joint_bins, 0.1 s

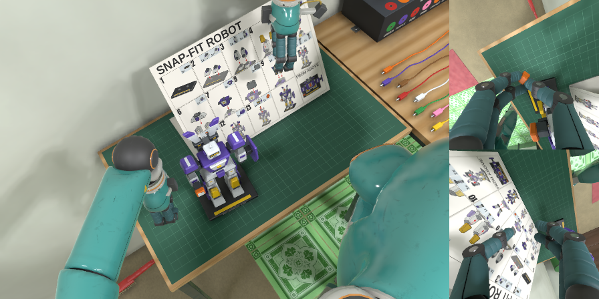R joints 92 55 -62 94 -79 92 95, 482 -124 233, -3 16 -99, -81 57 12, 34, tips 0 -26 146, 12 25 147, -12 25 146. L joints 81 73 -73 108 -89 84 14, 439 274 123, -3 3 -100, 78 -63 -4, 0, tips 0 9 145, 12 -11 148, -12 -3 144. Torso joints 477. Base. Camera 92 311 898, 41 -25 -88, -69 -72 -12

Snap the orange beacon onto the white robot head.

128 128 128 128 128 128 128 68 128 128 128 128 128 128 128 128 128 137 131 132 128 136 137 114 0 128 128 128 128 128 128 128 128 128 128 128 128 128
